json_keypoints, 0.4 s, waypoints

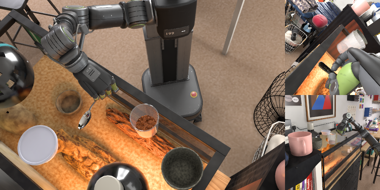R 437 -285 1336, 3 -4 -100, 70 71 0, 1, tips 19 36 97, 23 57 95, 6 50 63, -12 47 57, -26 45 53. Camera 828 -160 2149, -40 -2 -92, 15 98 -9
{"arm": {"points": [433.4, -281.2, 1456.3, 429.9, -292.9, 1336.5, 444.6, -278.0, 1336.4], "thumb": [18.9, 36.5, 97.0], "index": [22.7, 57.3, 95.2], "middle": [6.3, 49.9, 63.3], "ring": [-12.0, 47.3, 56.9], "little": [-25.5, 44.8, 52.7]}}

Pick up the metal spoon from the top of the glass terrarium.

{"arm": {"points": [451.6, -282.4, 1479.3, 444.3, -282.3, 1359.1, 460.4, -269.4, 1359.9], "thumb": [19.8, 41.4, 94.1], "index": [23.0, 54.9, 94.0], "middle": [6.3, 49.9, 61.1], "ring": [-12.0, 47.3, 55.3], "little": [-25.4, 45.0, 52.5]}}
